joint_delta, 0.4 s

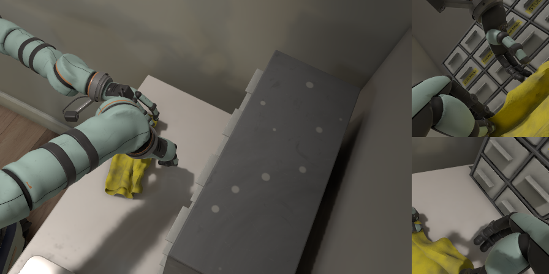R joints 120 12 -104 48 -90 64 -132, 630 131 61, -27 21 -94, 96 2 -27, 36, tips 13 15 105, 18 63 105, 3 63 105. L joints 24 41 -14 114 -5 -27 59, 615 222 43, 79 -22 -58, -56 13 -82, 0, tips 12 -30 105, 19 -39 105, 4 -41 105. Torso joints 139. Camera 668 -277 874, 7 50 -86, 98 11 14

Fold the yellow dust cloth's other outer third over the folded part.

R456464517432537542452501t500500500i500500500m500500500 L501500500500501499500501t502485494i497509495m500506497
